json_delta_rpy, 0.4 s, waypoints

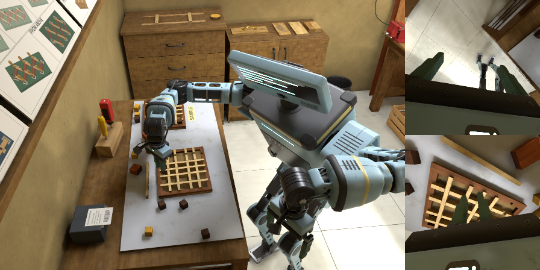R 544 -269 91, 1 0 -100, 18 -98 0, 20. L 477 337 251, 0 0 -100, 0 -100 0, 110. Base. Camera 956 653 1057, -44 -64 -63, -81 58 -3

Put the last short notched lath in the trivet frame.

{"right": {"position": {"x": 38.4, "y": 2.5, "z": -0.9}, "rotation": {"roll": 0.0, "pitch": 0.1, "yaw": 25.5}}, "left": {"position": {"x": -0.2, "y": 0.1, "z": 0.2}}, "base": {"forward": -0.1, "left": 0.0, "turn_left": 0.0}}
